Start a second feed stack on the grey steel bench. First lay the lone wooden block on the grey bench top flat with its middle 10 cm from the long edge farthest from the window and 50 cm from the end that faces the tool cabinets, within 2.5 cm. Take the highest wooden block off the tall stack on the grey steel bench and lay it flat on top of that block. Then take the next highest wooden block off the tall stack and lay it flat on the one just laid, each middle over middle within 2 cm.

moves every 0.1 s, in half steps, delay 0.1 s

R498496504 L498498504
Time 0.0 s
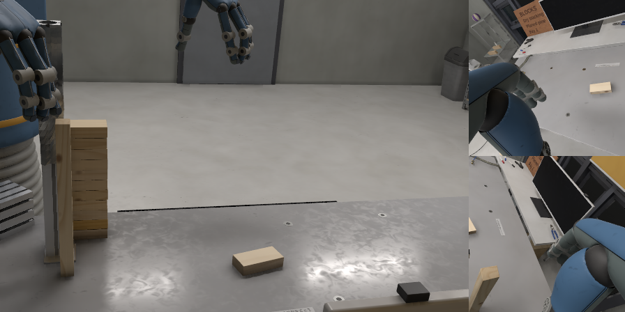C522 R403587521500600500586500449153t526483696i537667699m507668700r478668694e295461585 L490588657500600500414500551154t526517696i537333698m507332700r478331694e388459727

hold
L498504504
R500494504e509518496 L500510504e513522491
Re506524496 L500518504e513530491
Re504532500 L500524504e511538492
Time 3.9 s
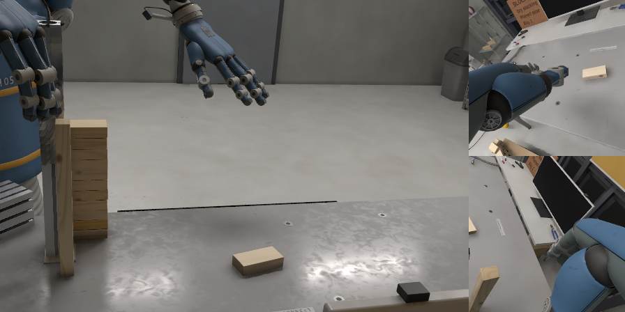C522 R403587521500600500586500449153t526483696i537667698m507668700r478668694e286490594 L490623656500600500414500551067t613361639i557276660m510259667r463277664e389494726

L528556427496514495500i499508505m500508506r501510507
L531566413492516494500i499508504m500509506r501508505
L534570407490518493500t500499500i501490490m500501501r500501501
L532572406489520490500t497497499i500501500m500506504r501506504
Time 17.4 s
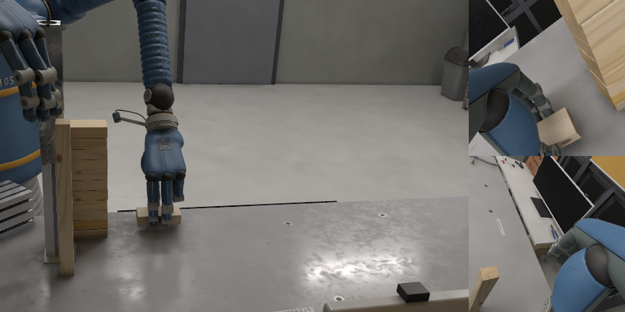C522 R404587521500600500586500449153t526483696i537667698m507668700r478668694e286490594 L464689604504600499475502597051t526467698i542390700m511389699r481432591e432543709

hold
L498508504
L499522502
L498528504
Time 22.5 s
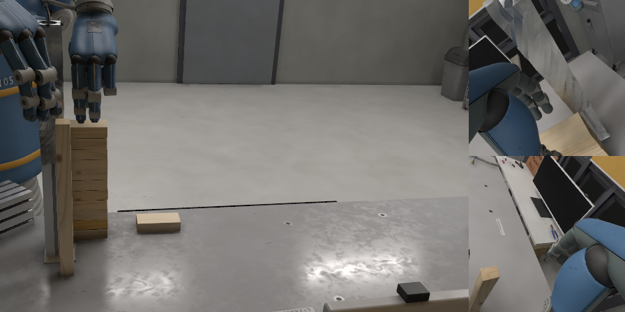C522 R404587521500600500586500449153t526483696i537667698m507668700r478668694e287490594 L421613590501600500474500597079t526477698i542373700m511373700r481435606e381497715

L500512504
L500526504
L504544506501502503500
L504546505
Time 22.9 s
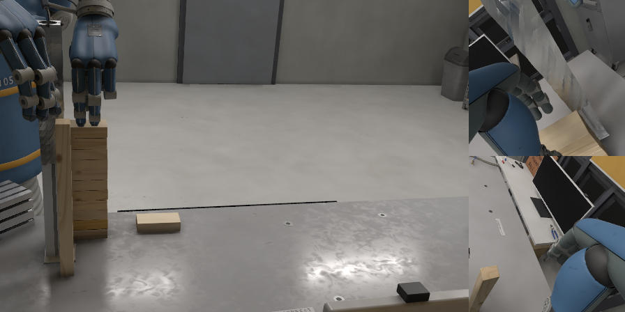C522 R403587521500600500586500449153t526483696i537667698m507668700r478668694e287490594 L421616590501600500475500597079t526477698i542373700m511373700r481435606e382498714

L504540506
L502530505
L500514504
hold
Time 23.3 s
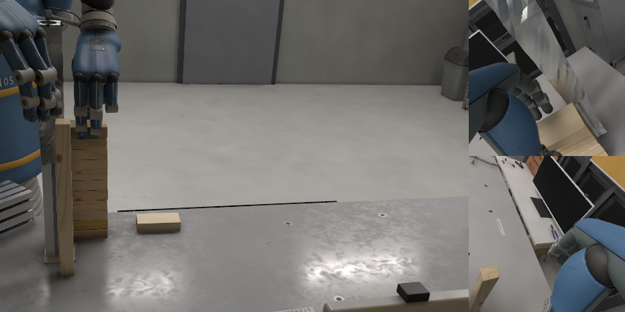C522 R404587521500600500586500449153t526483696i537667698m507668700r478668694e287490594 L422623591499600501475499597079t526477698i542373700m511373700r481435606e386500712

L498498504
hold
hold
Lt500490500i500508500m500508500
Lt500486500i500512500m500512500
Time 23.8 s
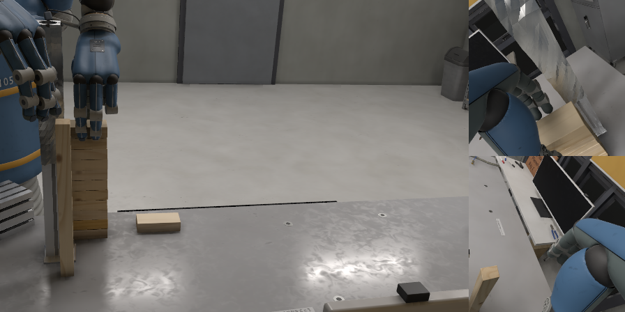C522 R403587521500600500586500449153t526483696i537667698m507668700r478668694e287490594 L422624591500600501475499597078t526477698i542373700m511373700r481435606e387501712

Lt500487500i500512500m500512500
Lt500490500i500511500m500511500
Lt501497499i500502499m500502499r500500499
Lt501488498i499505499m500505498r500500496
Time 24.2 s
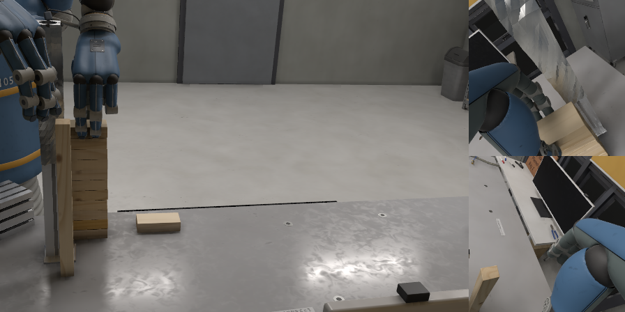C522 R403587521500600500586500449153t526483696i537667698m507668700r478668694e287490594 L422624591500600500475499597053t526465698i542386700m511386700r481435606e387501712

Lt502477494i499509497m500508496r500500495
Lt502476495i499511498m500510497r500500495
Lt502475494i499514497m500513496r500500495
Lm499513497r500499495
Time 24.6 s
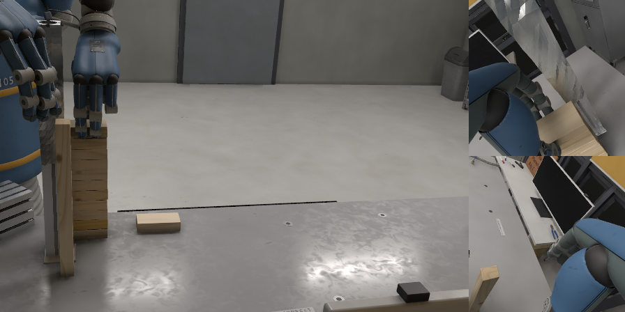C522 R403587521500600500586500449153t526483696i537667698m507668700r478668694e287490594 L422624591500600501475499597051t527463697i542385699m511385699r481435601e387501712

Lr500499496
Li498513498r500499496
Lr500499496
hold
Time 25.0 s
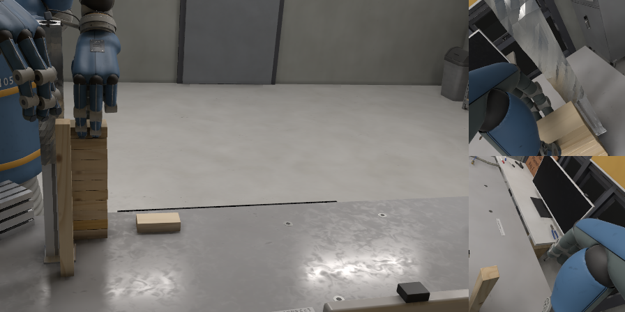C522 R403587521500600500586500449153t526483696i537667698m507668700r478668694e287490594 L422624591500600501475499597051t527463697i542386699m511386699r481434595e387501712

L500488504r500499496
L500474504
L512456508r500498498
L531442514
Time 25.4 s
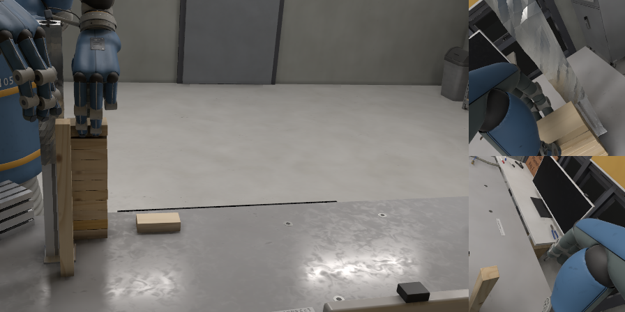C522 R403587521500600500586500449153t526483696i537667698m507668700r478668694e287490594 L422622591500600500475499597051t527463697i541386700m511386699r481433591e386500712

L560446524
L587462531
L608484539499500502500
L616496541
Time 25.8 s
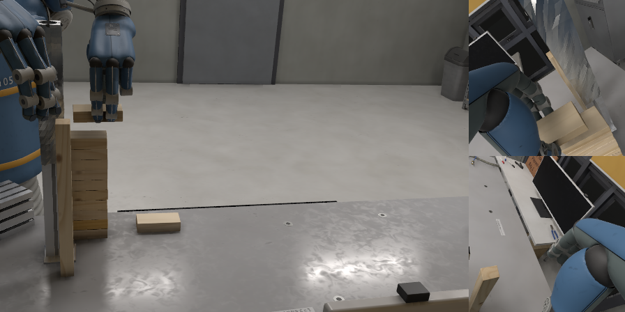C522 R403587521500600500586500449153t526483696i537667698m507668700r478668694e287490594 L433614595500600501476499597051t527463697i541386700m511386699r481431590e390499718

L616506541
L612514539498500499500
L605532540498502499500
L594556537
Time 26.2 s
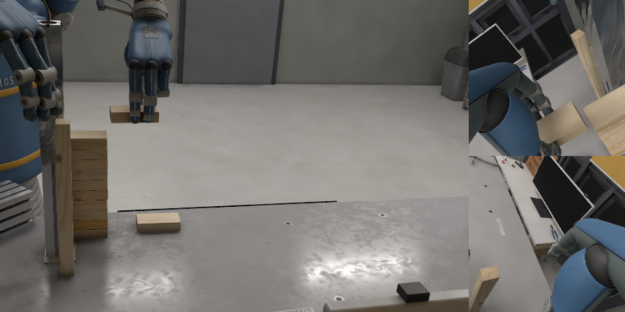C522 R404587521500600500586500449153t526483696i537667698m507668700r478668694e286490594 L454616601499600500476499597051t527463697i541386700m511386699r481431590e405504724

L575582529
L553602520499500497500
L529612513
L512616508
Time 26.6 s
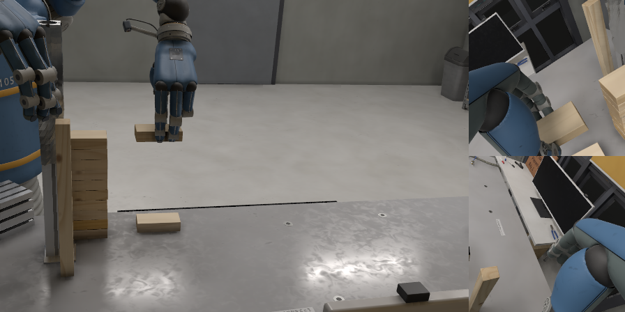C522 R404587521500600500586500449153t526483696i537667698m507668700r478668694e286490594 L467631606498600500477499597051t527463697i541386700m511386699r481431590e419514726

L502618505499500497500t501476494
L498618504
L496620503498502499500
L496620503
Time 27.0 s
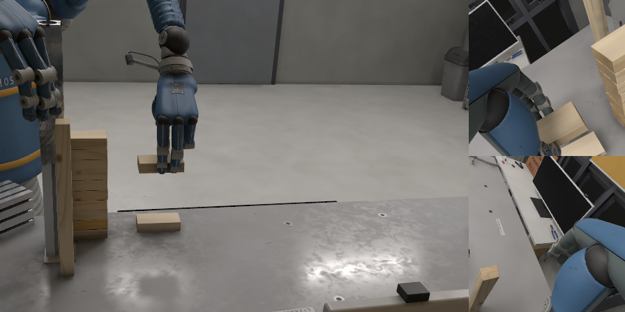C522 R403587521500600500586500449153t526483696i537667698m507668700r478668694e286490594 L468653606499600501478499597051t526463697i541386700m511386699r481431591e426524722

L496616503
L496606503
L495588502
L495566502
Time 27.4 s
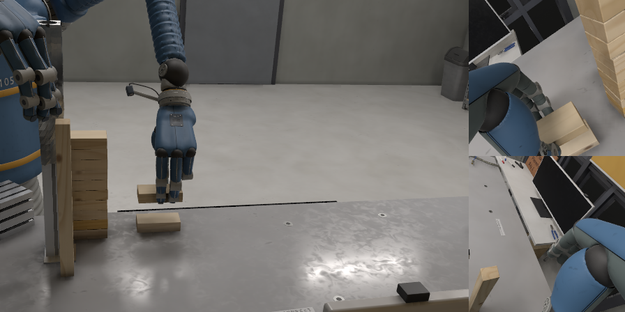C522 R404587521500600500586500449153t526483696i537667698m507668700r478668694e286490594 L468674606499600500478499598051t526463697i541386700m511386699r481431591e433536718

L496542503
L496520503
hold
hold
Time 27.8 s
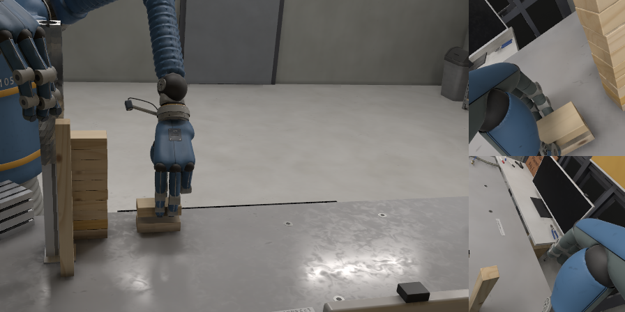C522 R403587521500600500586500449153t526483696i537667698m507668700r478668694e286490594 L468682606499600500478500598051t526463697i541386700m511386699r481431591e436542716

hold
hold
L499508502
L499520502499500497500
L499526502
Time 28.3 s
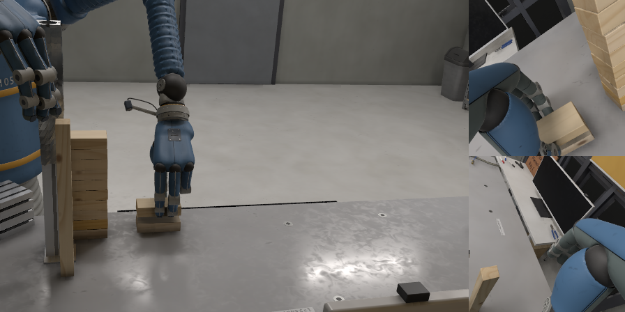C522 R403587521500600500586500449153t526483696i537667698m507668700r478668694e286490594 L468682606499600500478500598051t526463697i541386700m511386699r481431591e436543715

L499522502
hold
L499502502500502500500
hold
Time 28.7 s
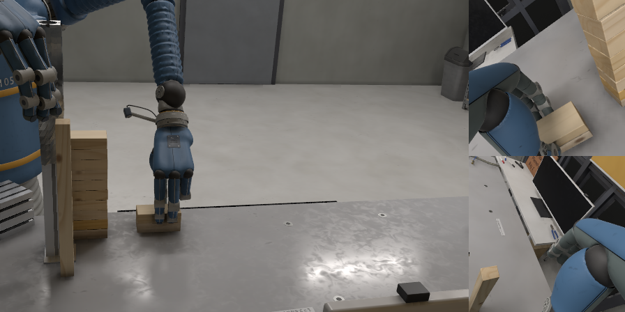C522 R403587521500600500586500449153t526483696i537667698m507668700r478668694e286490594 L468687606500600500478501598051t526463697i541386700m511386699r481431591e437545714

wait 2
Lt500488498i500507499m500506498
Lt501500500i500501500m500501500
Lt500501500i500498500m500499500
Lt500502500i500497500m500497500
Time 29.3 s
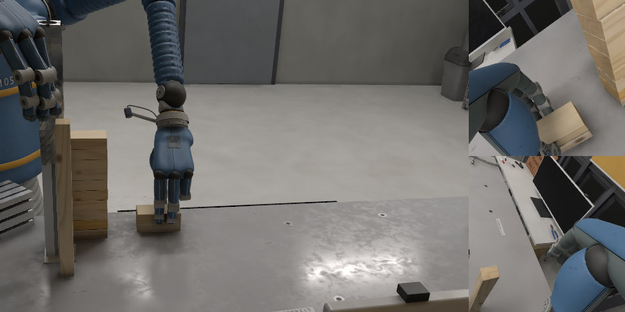C522 R403587521500600500586500449153t526483696i537667698m507668700r478668694e286490594 L468687606500600500479500598053t526464698i542385700m511385700r481431591e437546714

Lt500503500i500496500m500496500
Lt500506500i500494500m500494500r500502504
Lt500506500r500502508
Lr500502508
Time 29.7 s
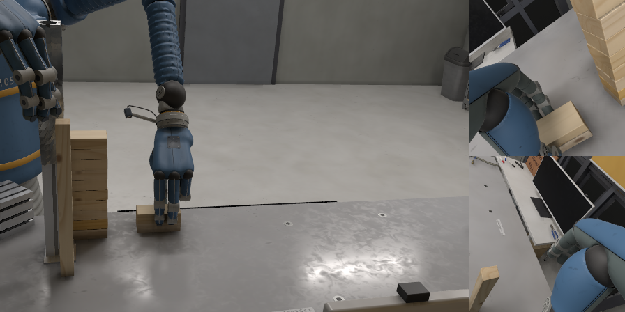C522 R403587521500600500586500449153t526483696i537667698m507668700r478668694e286490594 L468687606500600500479500598063t526469697i542380700m511380700r481433593e437546714

Lr500501509
Lr500502508
hold
Lr500501503
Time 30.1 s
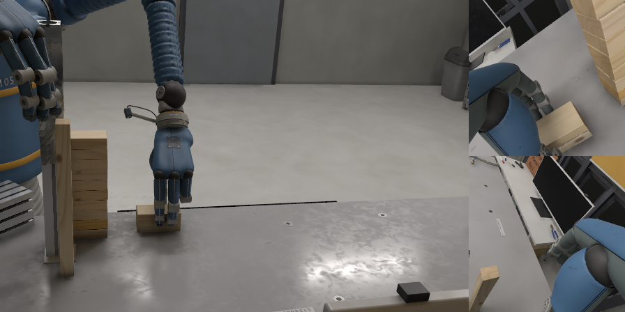C522 R403587521500600500586500449153t526483696i537667698m507668700r478668694e286490594 L468687606500600500479500598068t526472697i542378700m511378700r481435604e437546714

Lr500500502
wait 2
L500474504t500506501i500495500m500495500
L498450504
L496418500
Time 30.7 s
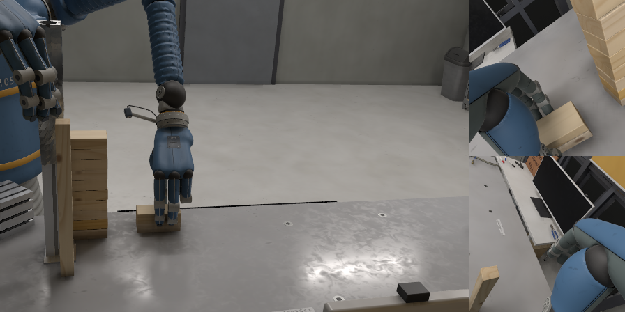C522 R403587521500600500586500449153t526483696i537667698m507668700r478668694e286490594 L468687606500600500479500598070t526473698i542377700m511377700r481436607e437546714

L489400499m500498500
L481386497
L474380494502498501500
L469376491
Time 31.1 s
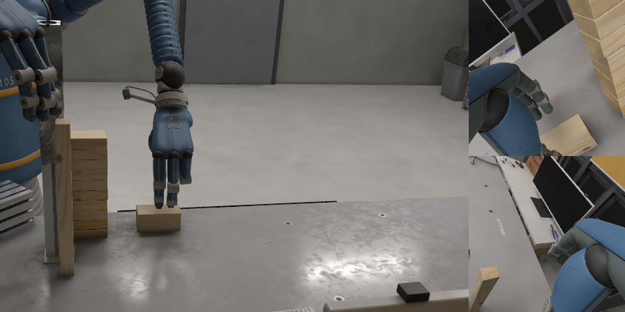C522 R403587521500600500586500449153t526483696i537667698m507668700r478668694e286490594 L467671606501600499479501598079t526477698i542373700m511373700r481436607e432534717

L467376490
L466374492
L464376491502500501500
L456380489
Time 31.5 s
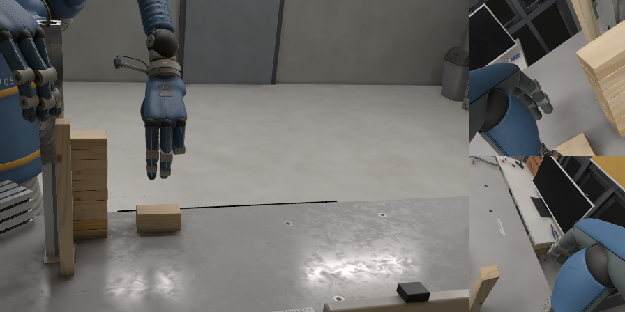C522 R403587521500600500586500449153t526483696i537667698m507668700r478668694e286490594 L461649604501600499478501597079t526478698i542373700m511372700r481436607e422520720

L447384484
L430396480502500501500
L416410475e422458476
L399432469e419464465
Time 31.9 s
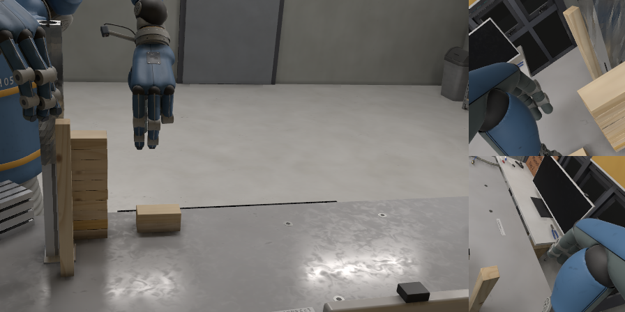C522 R403587521500600500586500449153t526483696i537667698m507668700r478668694e286490594 L453629601501600499477501597079t526478698i542373700m511372700r481436607e410509721

L392452465502498501500e422472460
L392474465e431484460
L403490471e440492460
L420498477e456500467
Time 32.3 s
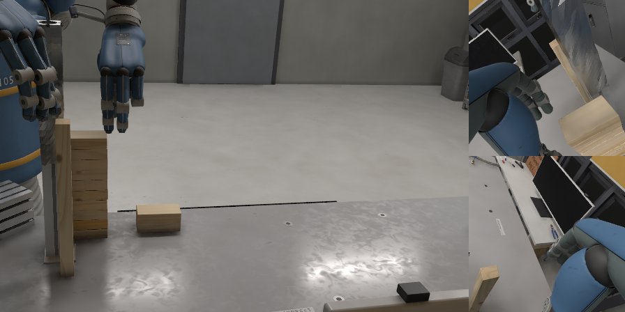C522 R403587521500600500586500449153t526483696i537667698m507668700r478668694e287490594 L434619594501600500476500597079t526478698i542373700m511372700r481436607e394501717

L438500484499502502500e472504472
L466500492
hold
hold
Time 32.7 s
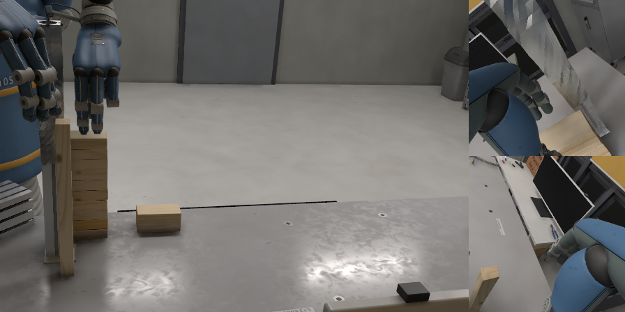C522 R403587521500600500586500449153t526483696i537667698m507668700r478668694e287490594 L422620590501600500476500597079t526478698i542373700m511372700r481436607e385499713

hold
L498496504
L498498504
L498510504
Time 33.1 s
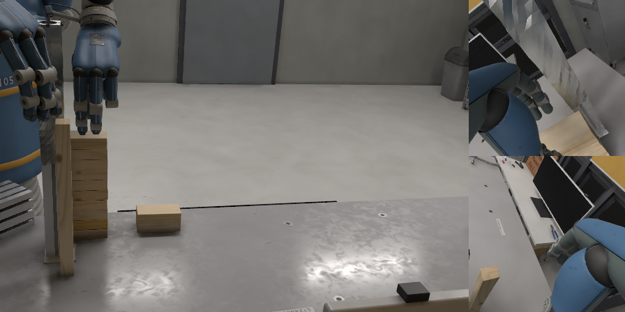C522 R404587521500600500586500449153t526483696i537667698m507668700r478668694e287490594 L422620590500600500477500597079t526478698i542373700m511372700r481436607e386500713

L498526504
L498542504
L498548504
L498542504
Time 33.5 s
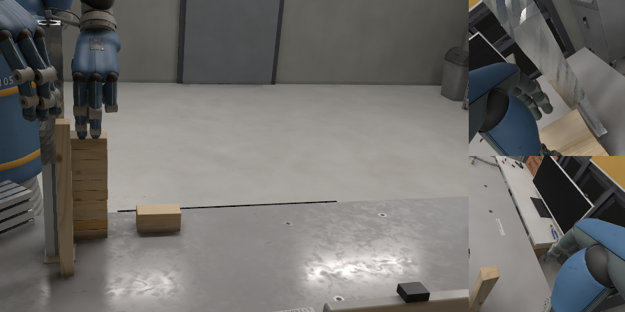C522 R403587521500600500586500449153t526483696i537667698m507668700r478668694e287490594 L422624590500600500477500597079t526478698i542373700m511372700r481436607e387501712

L497530505
L498514504
hold
hold
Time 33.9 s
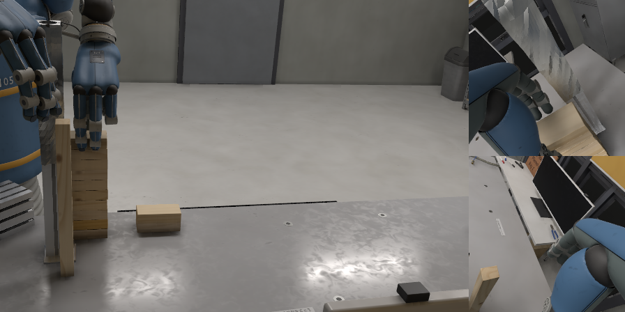C522 R403587521500600500586500449153t526483696i537667698m507668700r478668694e287490594 L422631590500600500477500597079t526478698i542373700m511372700r481436607e389503709

hold
Lt500495500i500504500m500505500
Lt500487500i500512500m500512500
Li500512500m500512500
Lt500488500i500513500m500512500
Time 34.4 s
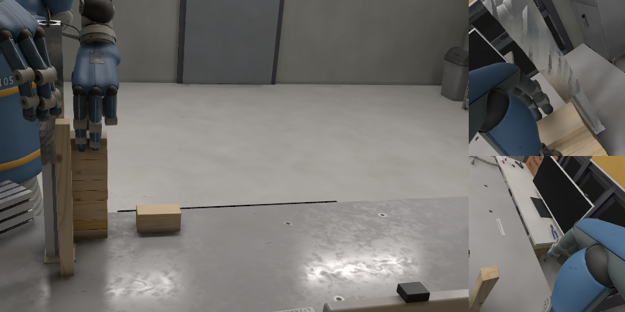C522 R403587521500600500586500449153t526483696i537667698m507668700r478668694e287490594 L422631590500600500477500597070t526473699i542377700m511377700r481436607e389503709

Lt501498499i500502499m500502499r500500499
Lt501491498i499504499m500504498r500500497
Lt502480495i499507498m500507497r500500495
Lt502475494i499511498m500511497r500500495
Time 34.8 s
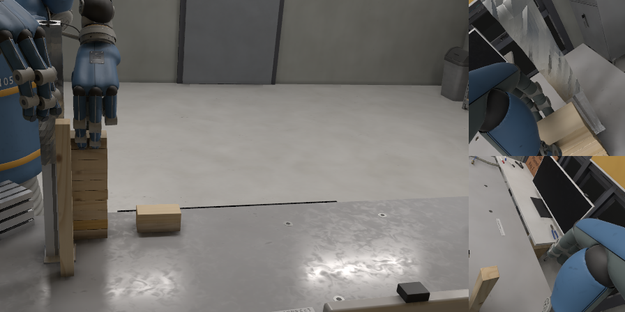C522 R403587521500600500586500449153t526483696i537667698m507668700r478668694e287490594 L422631590500600500477500597054t526465698i542386699m511385699r481435606e389503709

Li499512498r500500495
Lt501476495i499514498m499513497r500500495
Lr500499495
Li499514497r500499496
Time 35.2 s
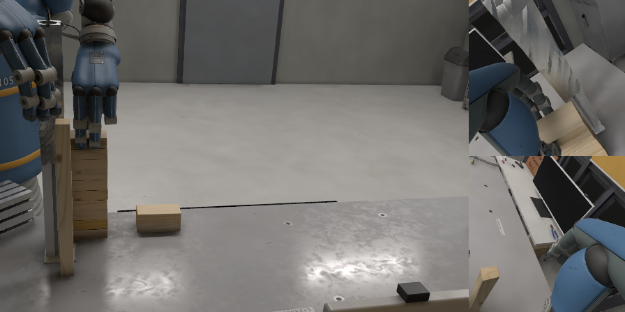C522 R403587521500600500586500449153t526483696i537667698m507668700r478668694e287490594 L422631590500600500477500597051t527463697i542386700m511386699r481435599e389503709

Lr500499496
Lr500499496
L498494504
L500480504t502475494m500512496r500498497
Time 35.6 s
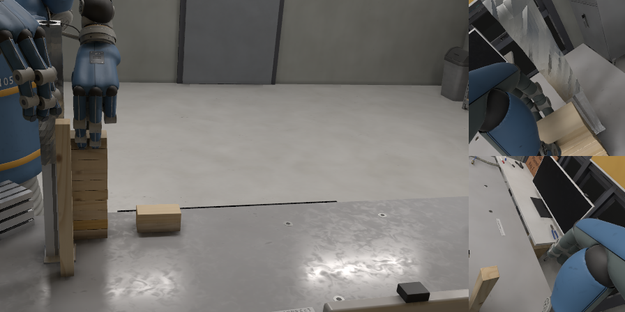C522 R403587521500600500586500449153t526483696i537667698m507668700r478668694e287490594 L422631590500600500477500597051t526463698i542387700m511386699r481434594e389503709

L506462505
L528446512
L554440521499500502500
L587456531
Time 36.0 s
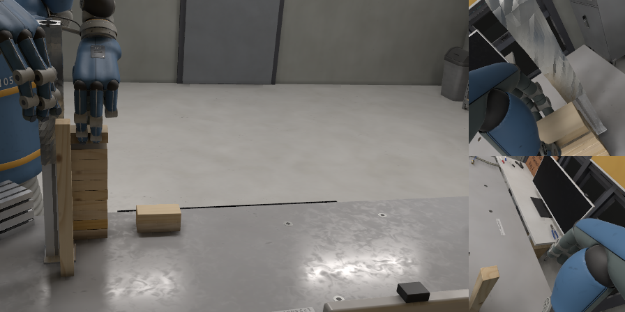C522 R403587521500600500586500449153t526483696i537667698m507668700r478668694e287490594 L423626591500600500477500597051t526464698i542387700m511386699r481432591e388502711

L611476541
L623496545
L625504546500502500500
L619518543
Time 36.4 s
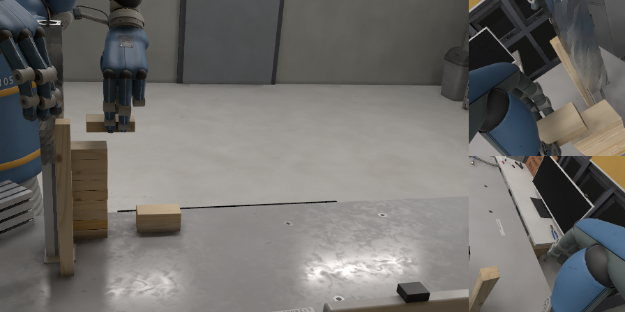C522 R404587521500600500586500449153t526483696i537667698m507668700r478668694e287490594 L441621597500600500477500597051t526464698i542387700m511386699r481432591e400503719

L611536541
L595568535498500499500
L575592529
L546614519498500499500
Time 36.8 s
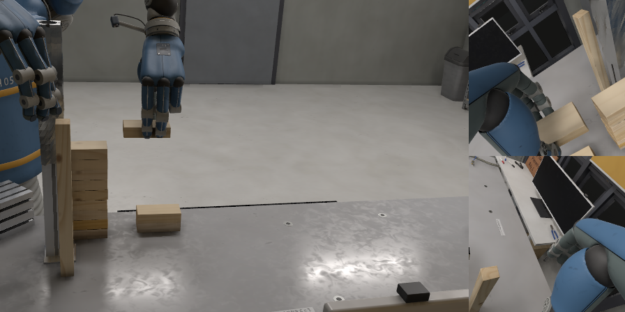C522 R403587521500600500586500449153t526483696i537667698m507668700r478668694e286490594 L461627603499600500478499598051t526464698i542387700m511386699r481432591e416512724

L525622513
L506626505
L500626504499500497500
L496622503
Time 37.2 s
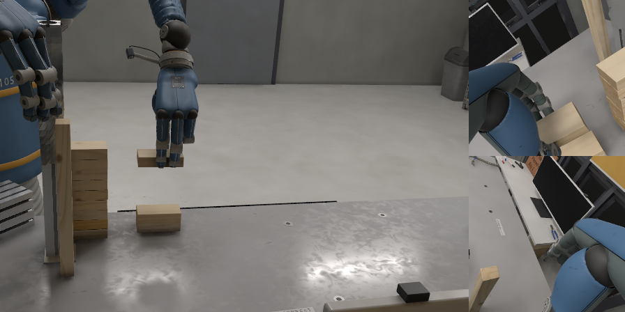C522 R404587521500600500586500449153t526483696i537667698m507668700r478668694e286490594 L468649606499600500478499598051t526464698i542387700m511386699r481432591e426523722

L496612503
L496588503
L496564503
L496534500
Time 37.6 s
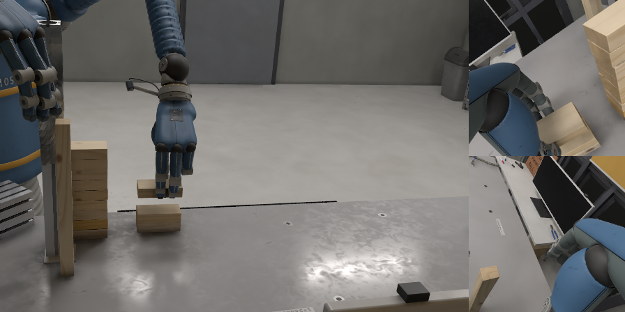C522 R403587521500600500586500449153t526483696i537667698m507668700r478668694e286490594 L468670606499600501479499598051t526464698i542387700m511386699r481432591e433535717

hold
L497498501
hold
hold
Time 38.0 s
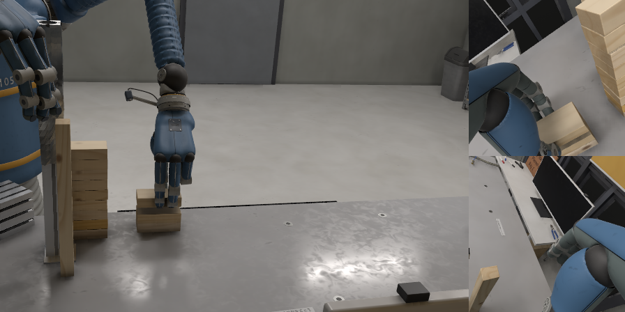C522 R403587521500600500586500449153t526483696i537667698m507668700r478668694e286490594 L468675606499600500479500598051t526464698i542387700m511386699r481432591e434538716

L498510504
L498520504
L498526504
L499520502498500499500
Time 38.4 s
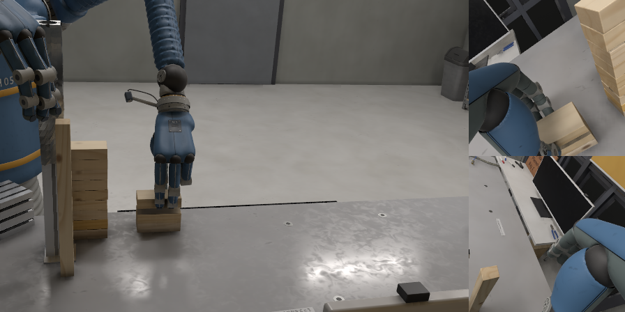C522 R403587521500600500586500449153t526483696i537667698m507668700r478668694e286490594 L468677606499600500479500598051t526464698i542387700m511387699r481432591e434539716

L499510502
hold
hold
L498496504
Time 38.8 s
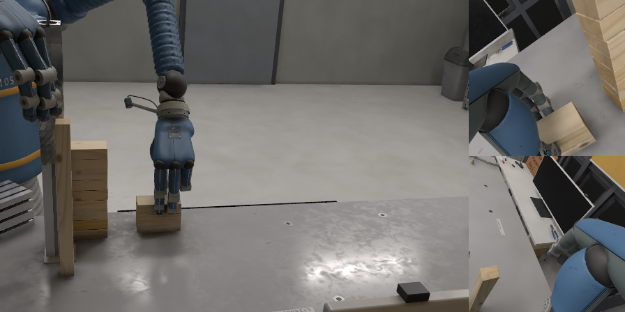C522 R403587521500600500586500449153t526483696i537667698m507668700r478668694e286490594 L468680606500600500479500598051t526464698i542387700m511387699r481432591e435541716

hold
Lt502481496i499510498m499509497r500499499
Lt501494499i500503499m500503499r500499500
Lt500501500i500499500m500499500r500501500
Lt500502500i500498500m500498500r500501501
Lt500503500i500497500m500497500
Lt500504500i500496500m500496500
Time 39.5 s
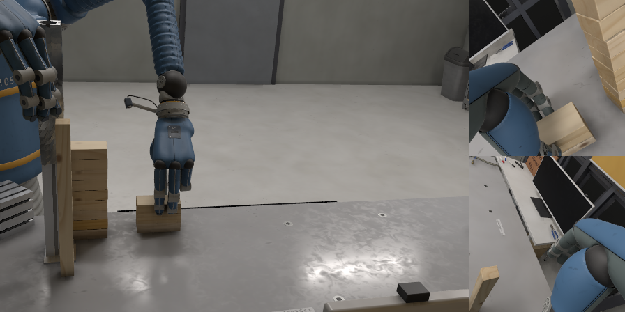C522 R403587521500600500586500449153t526483696i537667698m507668700r478668694e286490594 L468680606500600500479500598055t526466698i542385700m511385699r481432591e435541716

Lt500507500i500494500m500494500r500502507
Lt500505500r500502508
Lr500501509
Lr500501509
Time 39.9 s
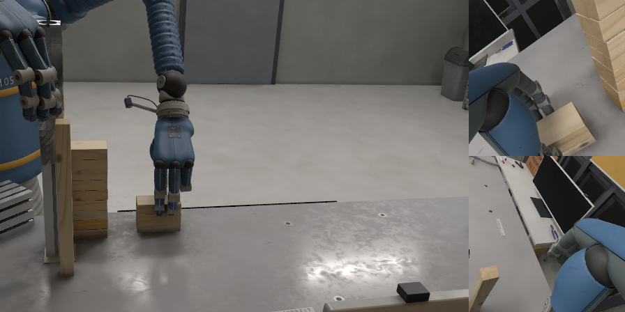C522 R403587521500600500586500449153t526483696i537667698m507668700r478668694e286490594 L468680606500600500479500598067t526472698i542379700m511379699r481434596e435541716

hold
Lr500501505
hold
hold
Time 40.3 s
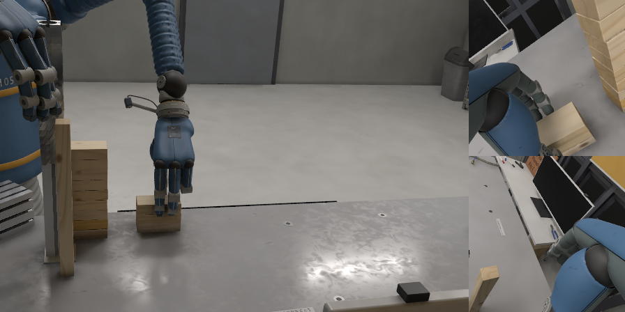C522 R403587521500600500586500449153t526483696i537667698m507668700r478668694e286490594 L468680606500600500479500598068t526473698i542379700m511378699r481435606e435541716

L499476502t500508500i499491500m500492500
L498450504t500511500i499489500m500489500
L499416506i500490500
L497396514
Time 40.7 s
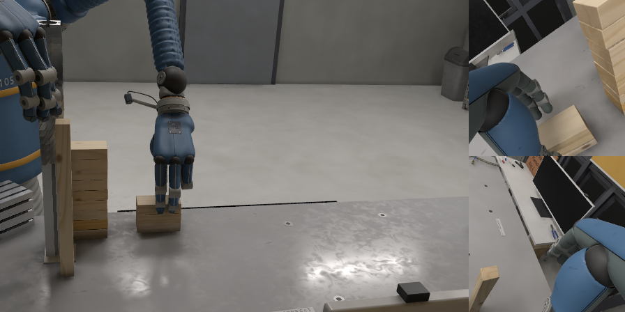C522 R404587521500600500586500449153t526483696i537667698m507668700r478668694e286490594 L468675606500600499479501598085t526480698i541370700m511370699r481435606e434539716

L494384529
L490384546503500499500
L488394559
L486406562
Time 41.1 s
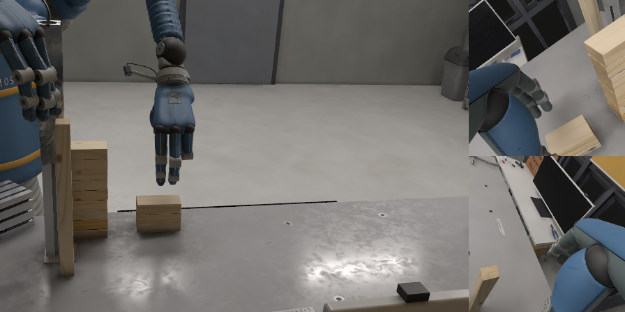C522 R403587521500600500586500449153t526483696i537667698m507668700r478668694e286490594 L467656611501600499478501598090t526483698i542367700m511367699r481435606e429525724

L490426555
L492446543
L495470527
hold
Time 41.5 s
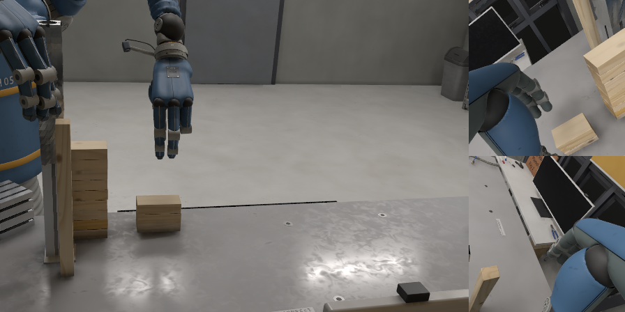C522 R403587521500600500586500449153t526483696i537667698m507668700r478668694e286490594 L465643620501600499478501598090t526483698i542367700m511367699r481435606e424514734

hold
hold
hold
hold
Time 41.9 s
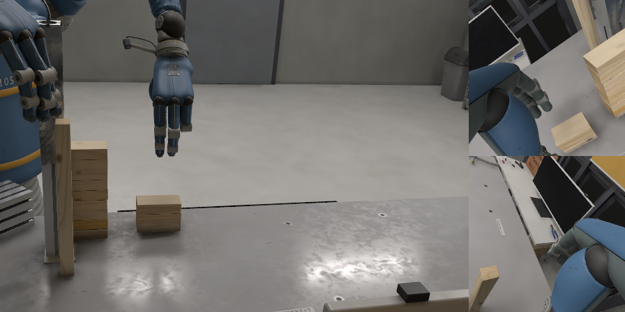C522 R404587521500600500586500449153t526483696i537667698m507668700r478668694e286490594 L465643620501600500478500598090t526483698i542367700m511367699r481435606e423514735

hold
hold
hold
hold
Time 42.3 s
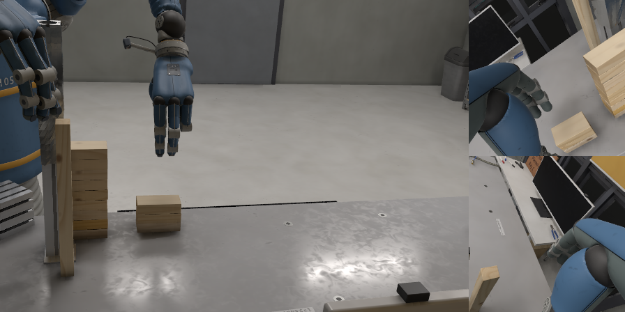C522 R403587521500600500586500449153t526483696i537667698m507668700r478668694e286490594 L465642620501600500478500598090t526483698i542367700m511367699r481435606e423513735

hold
hold
hold
hold
